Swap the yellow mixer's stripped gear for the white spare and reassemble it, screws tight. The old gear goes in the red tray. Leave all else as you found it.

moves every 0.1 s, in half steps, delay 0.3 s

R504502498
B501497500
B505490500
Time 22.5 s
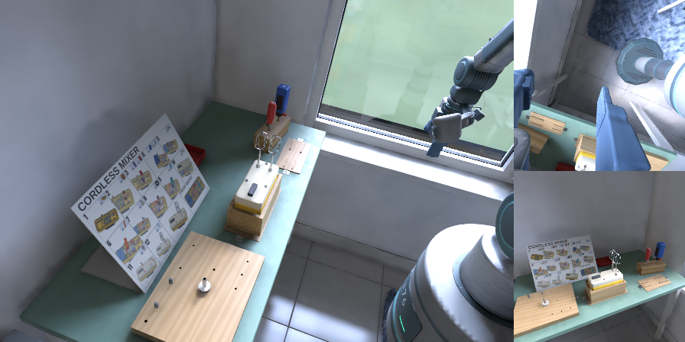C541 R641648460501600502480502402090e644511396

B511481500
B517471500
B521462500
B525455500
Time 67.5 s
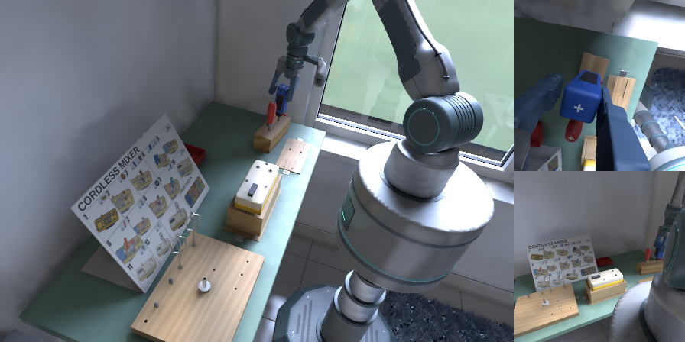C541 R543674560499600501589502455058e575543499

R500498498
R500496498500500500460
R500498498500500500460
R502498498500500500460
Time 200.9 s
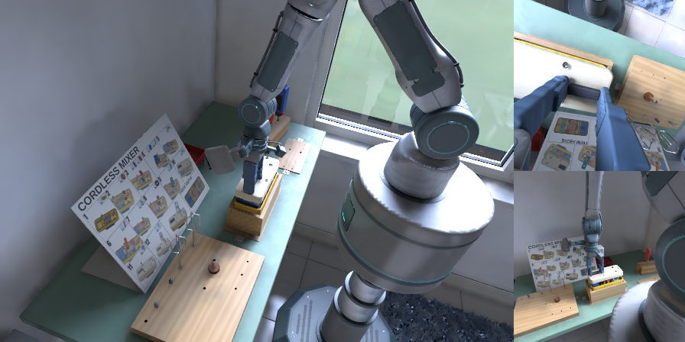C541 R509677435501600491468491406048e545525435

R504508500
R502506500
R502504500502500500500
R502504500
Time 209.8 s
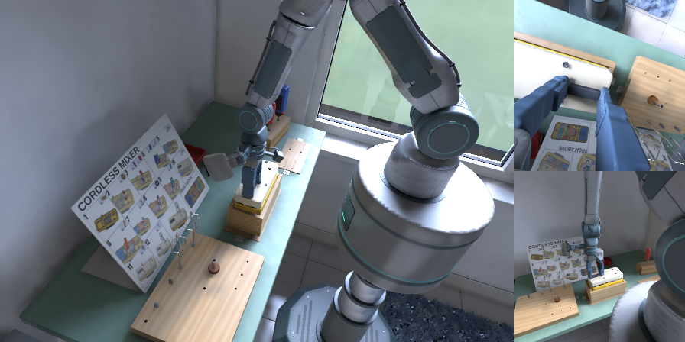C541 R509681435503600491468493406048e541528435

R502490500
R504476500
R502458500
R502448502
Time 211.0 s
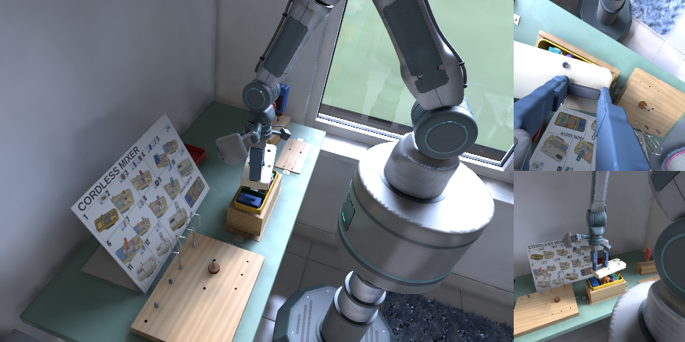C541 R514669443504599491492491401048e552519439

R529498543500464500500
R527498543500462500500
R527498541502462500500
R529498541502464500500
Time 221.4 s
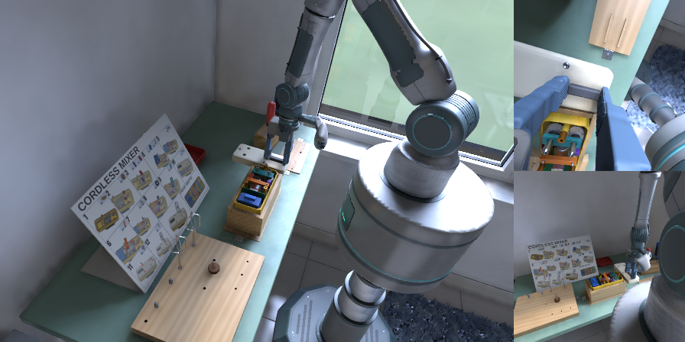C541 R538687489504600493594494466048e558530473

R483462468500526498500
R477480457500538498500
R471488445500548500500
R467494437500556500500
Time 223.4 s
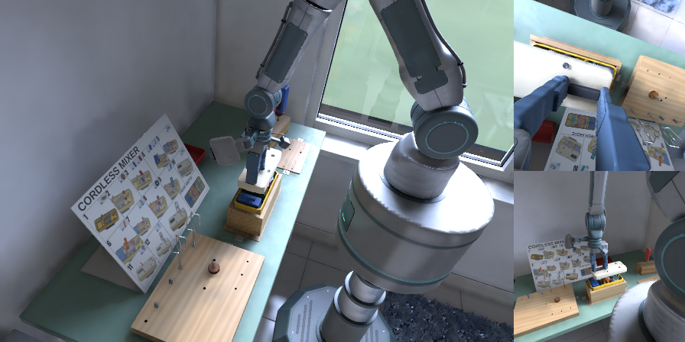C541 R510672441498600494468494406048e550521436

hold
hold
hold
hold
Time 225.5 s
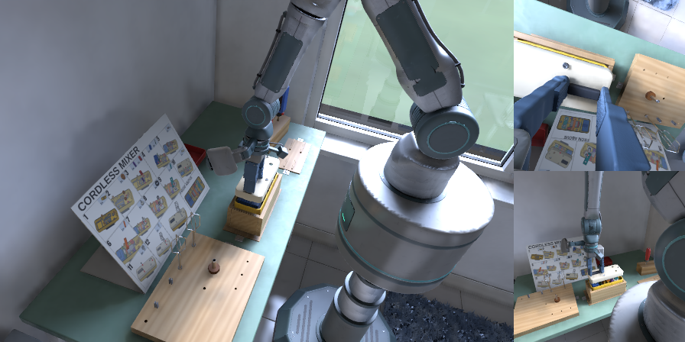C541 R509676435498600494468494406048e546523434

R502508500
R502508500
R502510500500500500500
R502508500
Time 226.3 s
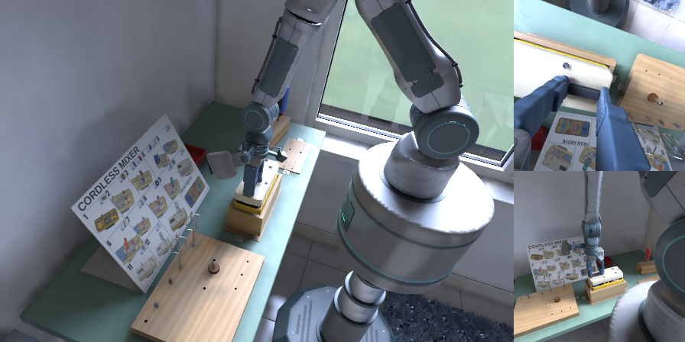C541 R509680435498600494468493406048e543526434

hold
hold
hold
R502498500
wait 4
R502502500
R504504500
hold
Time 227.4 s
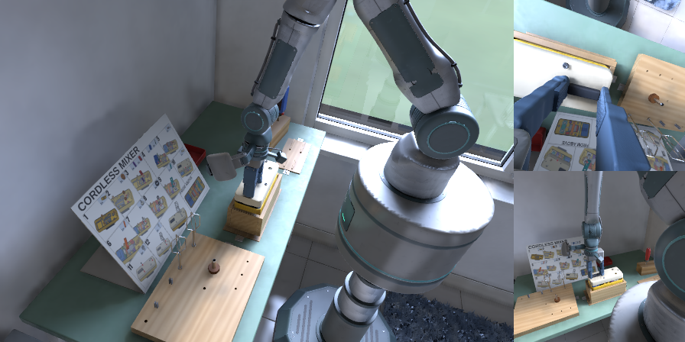C541 R509680435498600494468493406048e543527434

R502498500
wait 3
R502498500
R502500500
R502502500
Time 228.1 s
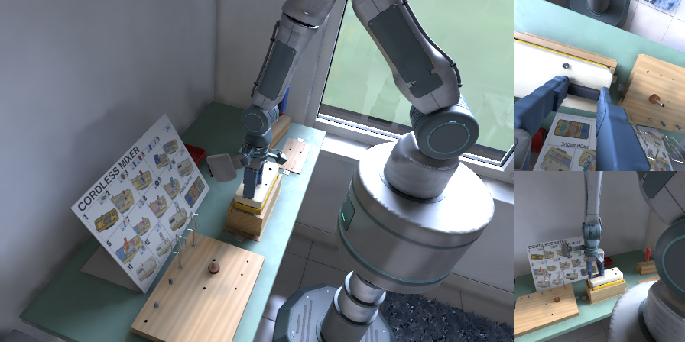C541 R509681435498600494468493406048e542527434

R502502500
hold
hold
hold
R502498500
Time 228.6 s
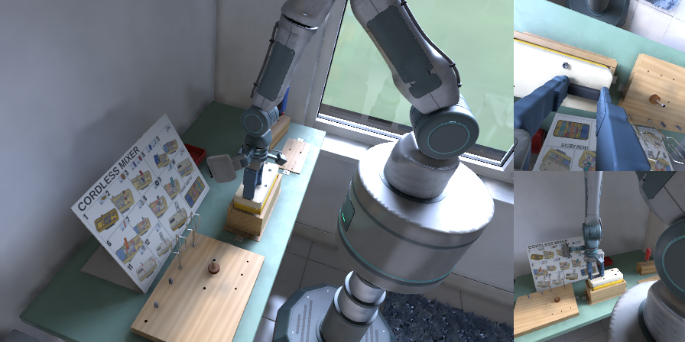C541 R509682435498600494468493406048e542528434

R502500500
R502502500
R502504500
hold
hold
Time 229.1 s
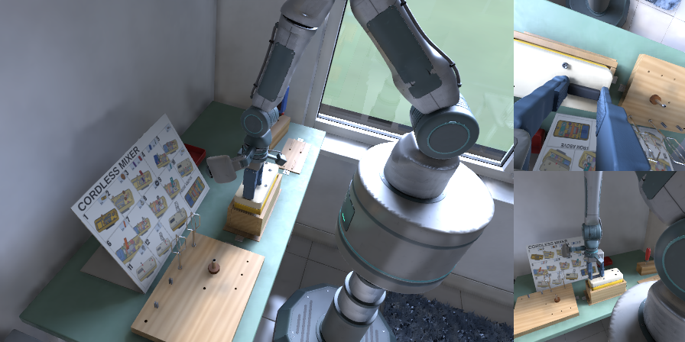C541 R509682435498600494468493406048e541528434

R502498500
hold
hold
hold
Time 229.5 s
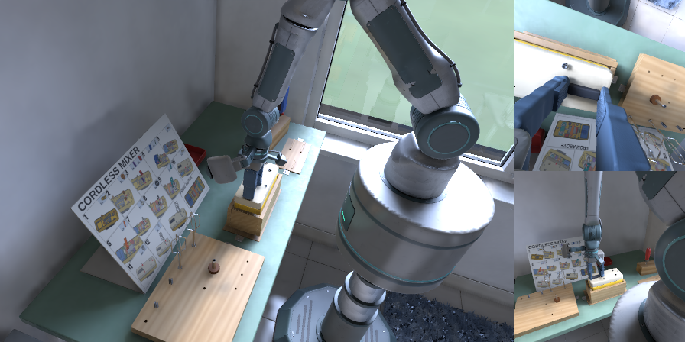C541 R509683435498600494468493406048e541528435

hold
hold
hold
hold
R502498500500500500513
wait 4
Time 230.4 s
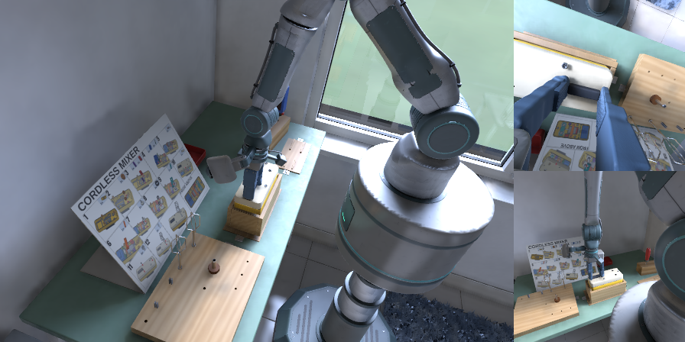C541 R509682435498600494468493406048e541528435

R502500498
R502502496
hold
hold
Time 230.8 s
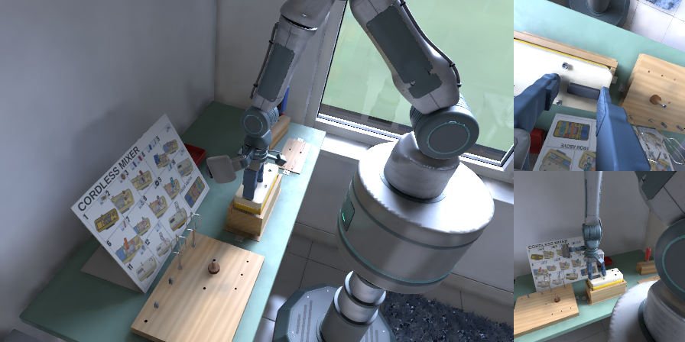C541 R509683435498600494468493406062e541528434

R502496500
R502480500
R502460502500498500496
R506446516500494500500
R513444536500488500500
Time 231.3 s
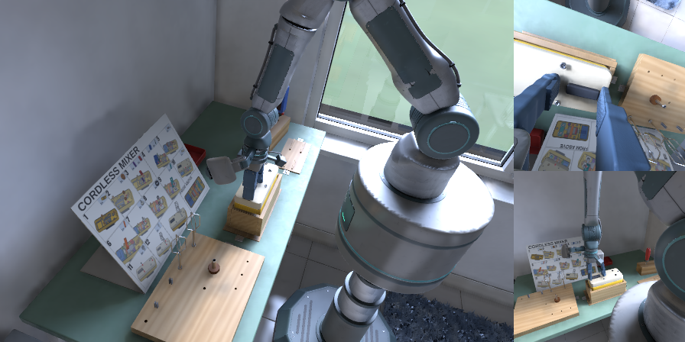C541 R509682435498600494468493406062e542527434

R519456564500480500500
R526474585500474500500
R528482597502468500500
R528480601502466500500
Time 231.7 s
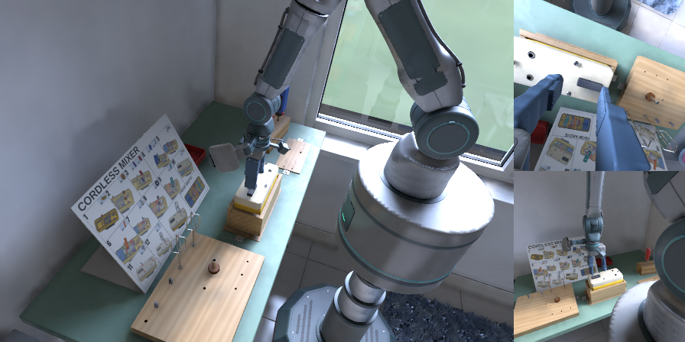C541 R510672440498600494474494404058e551520438

R530478601502466500500
R530480603502466500500
R530482603504466500500
R530482603504466500500
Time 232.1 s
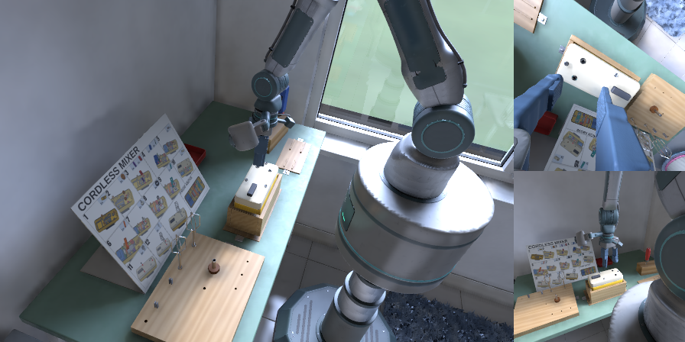C541 R516667462499600494498494400058e558518449

R528480601504466500500
R528480601504466500500
R528480601504466500500
R530480603502466500500
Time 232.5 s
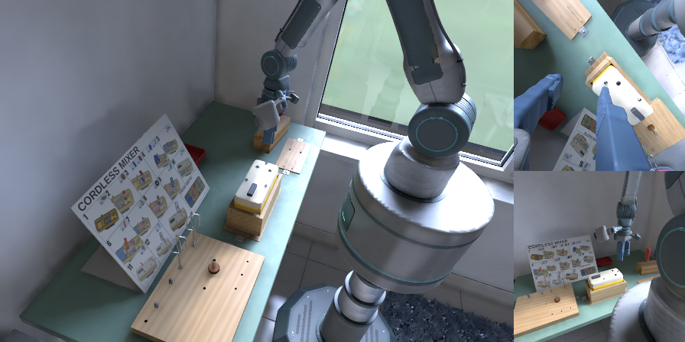C541 R522663485499600495524495403058e564518460

R528480603502466500500
R528480601504466500500
R528480599504466500500
R528478601504466500500
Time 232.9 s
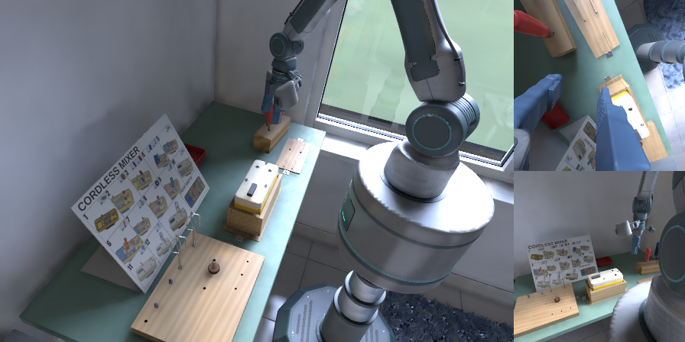C541 R529659507500600496548496412058e570520470

R528478603504466502500
R530480601504466502500
R528480599504468500500
R526482595504468500500
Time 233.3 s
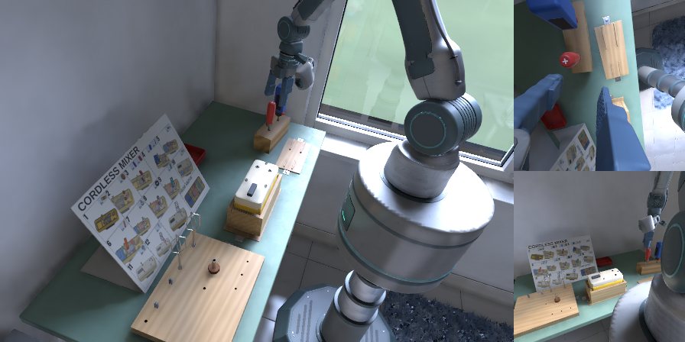C541 R535655530500600497569498428058e575523479

R524484583504472500500
R520486566504478500500
R513496540504486500500
R506506518502494500500
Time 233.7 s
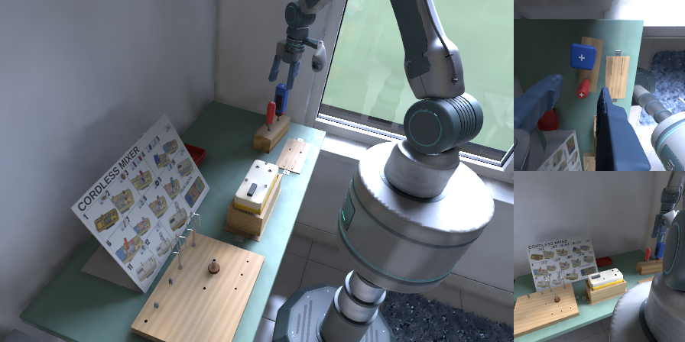C541 R540652552500600499585499447058e578529488

R504506506
R502500500
hold
hold
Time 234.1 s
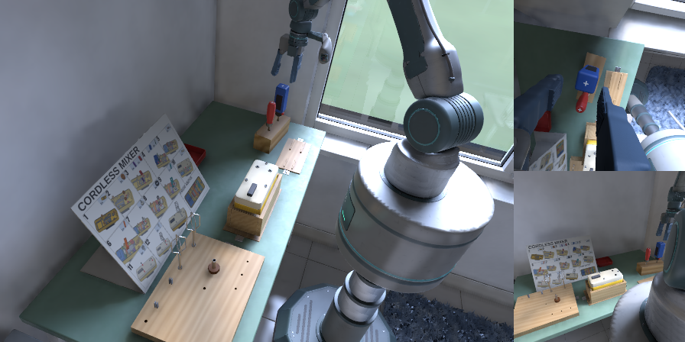C541 R543652560500600499589500455058e579532491

hold
hold
R502498496
R502496494
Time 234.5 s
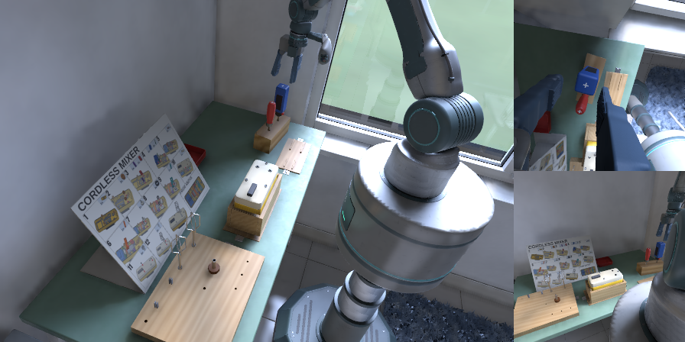C541 R543652560500600500589500455058e579532491

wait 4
R502498498
hold
hold
hold
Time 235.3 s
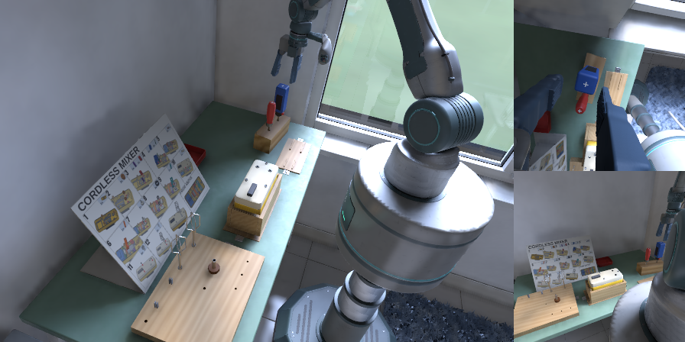C541 R543652560500600500589500455058e579532491

R500516498
R498540500
R496568500502500500500
R498586498
R502584496
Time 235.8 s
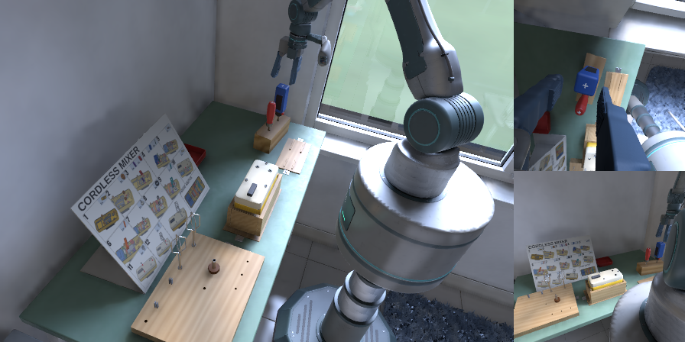C541 R542656560500600500589500455058e577534493

R502568498
R500544500
R496526500
R498510498
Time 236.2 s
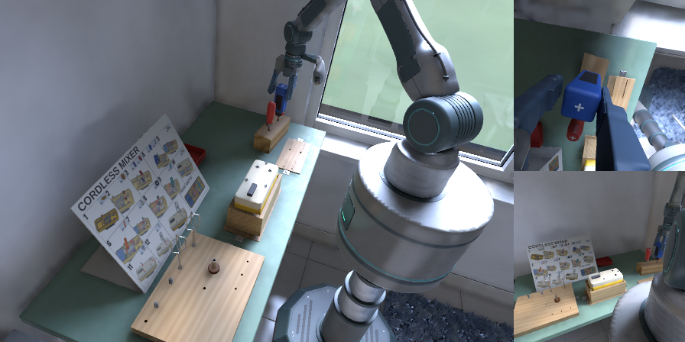C541 R542674560500600500589500455058e574544499

hold
hold
R500498498500498500460
R500498498500498500460
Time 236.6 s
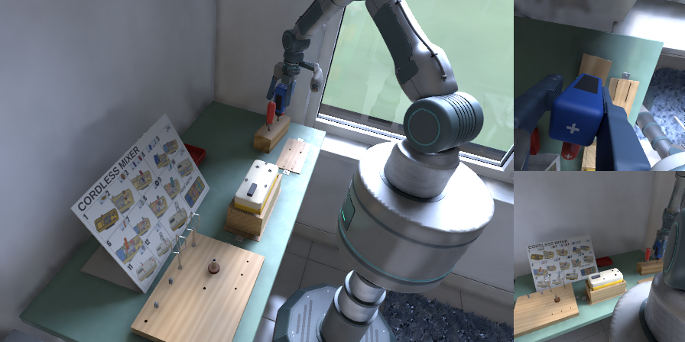C541 R541678561500600501589500455058e573546500

R500498498500500500460
hold
R500498498500500500460
R500498498500500500490
R502498498500500500490
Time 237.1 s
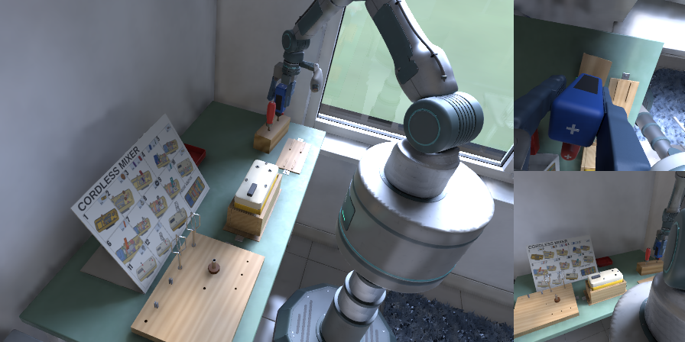C541 R541678561501600500589500455041e573546500

R502498498500500502490
hold
R500498498500500500500
hold
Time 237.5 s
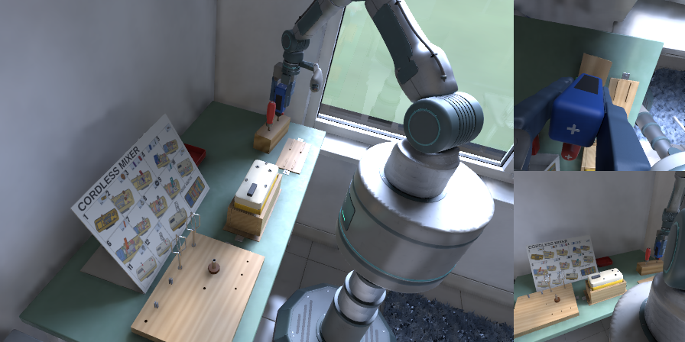C541 R541678561501600500589500455041e573546500

hold
hold
R502478498
R502454498
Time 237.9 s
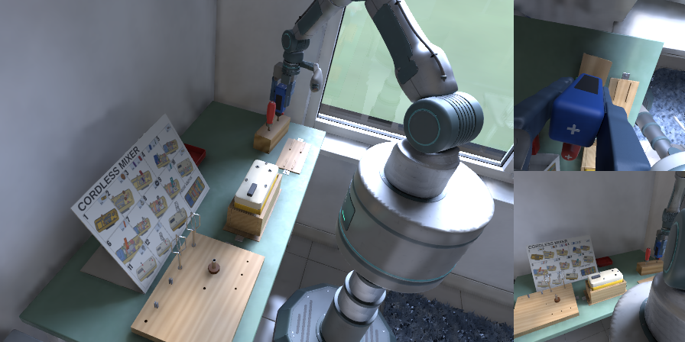C541 R541678561501600500589500455041e573546500

R502422498
R502402498
R500390494
R498390488500504500500
R495396472500508500500
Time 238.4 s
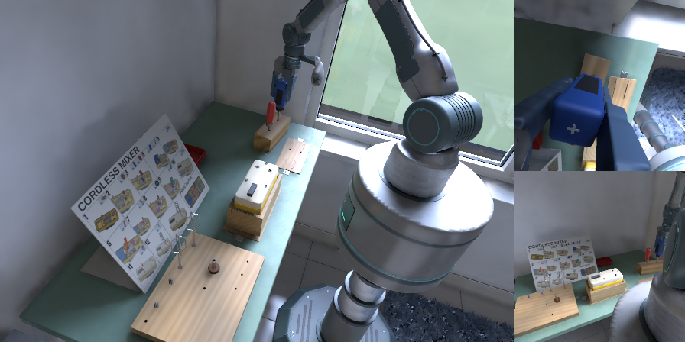C541 R541667561501600500589500455041e575538495

R491402454500512500500
R489406446500514500500
R489412446500514500500
R491428452500514502500
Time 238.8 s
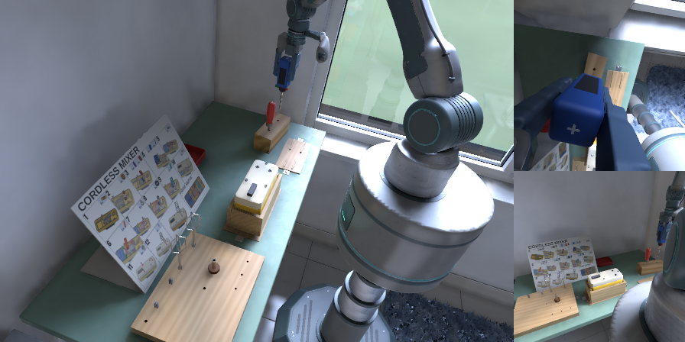C541 R540645557501600501587500452041e579525484

R491444456500512502500
R489468444500514500500
R484486428500520500500
R482498410500524500500
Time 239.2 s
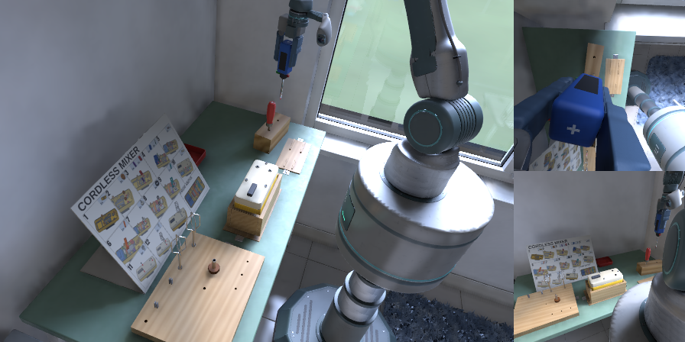C541 R538628546500600501582500442041e582516473

R480502400500526500500
R478506396500528502500
R478508394498528502500
R478510394498528502500
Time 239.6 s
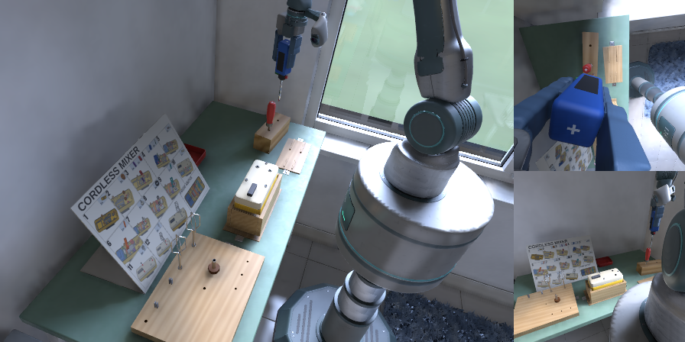C541 R534626530501600502572500430041e583510462

R478510396500528502500
R478508396500530500500
R478508394498530500500
R478510394498528502500
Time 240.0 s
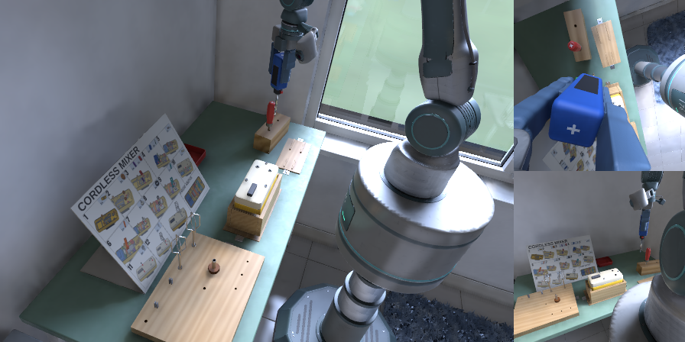C541 R529629507501600502555501417041e583506452

R478510396500528502500
R478508396500528502500
R476508395500528502500
R478508394498528502500
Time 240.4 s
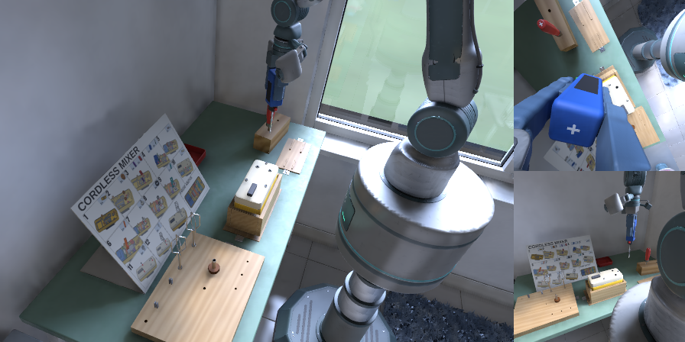C541 R523632485501600502535501406041e582504443

R478510396498528502500
R476510397500528502500
R476510397500530502500
R476508397498530502500
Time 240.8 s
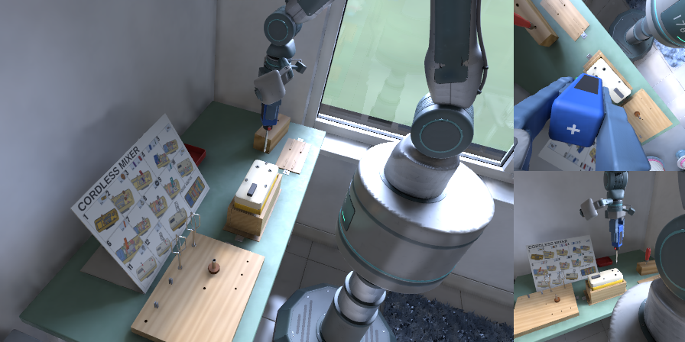C541 R518635462501600502514502401041e581503435

R478508398498528500500
R480508408500524500500
R480512418500522502500
R484526432498518502500
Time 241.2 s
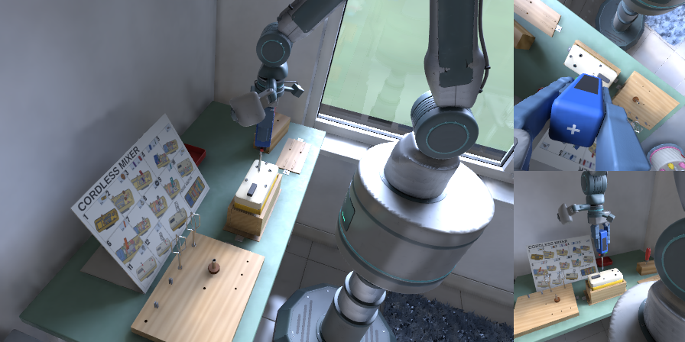C541 R513638440501600502492502400041e577504428

R487542444498516502500
R487550452500514500500
R489550456500512500500
R495538470500508502500
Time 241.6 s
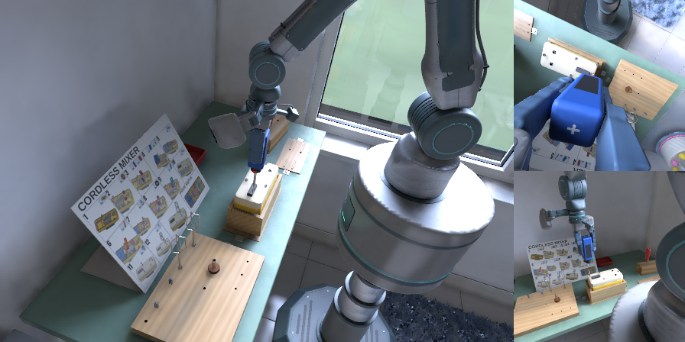C541 R509643423501600502476502403041e570507422

R500522484500504502500
hold
hold
R502496502
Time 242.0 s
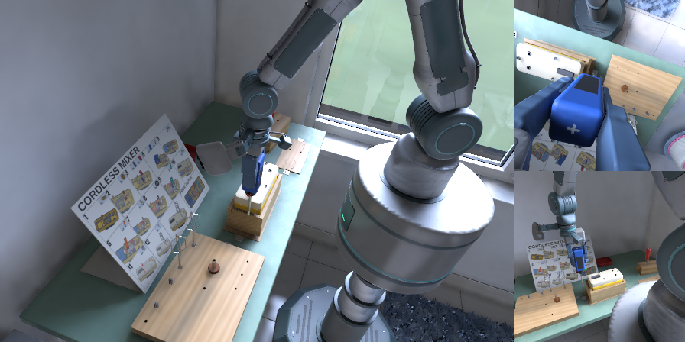C541 R507653414501600502469502405041e562511418

hold
hold
hold
R502496504
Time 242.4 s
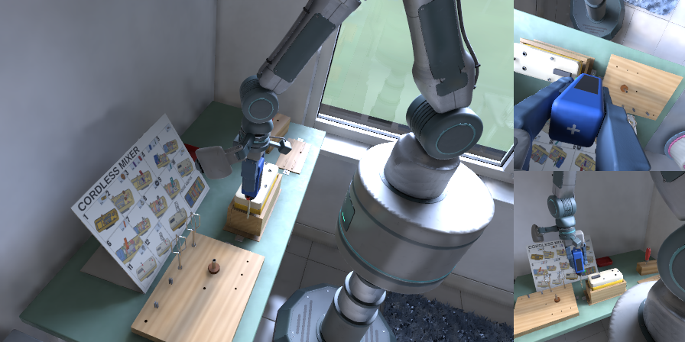C541 R507654414500600502468502405041e562512418

R502496506
hold
hold
hold
hold
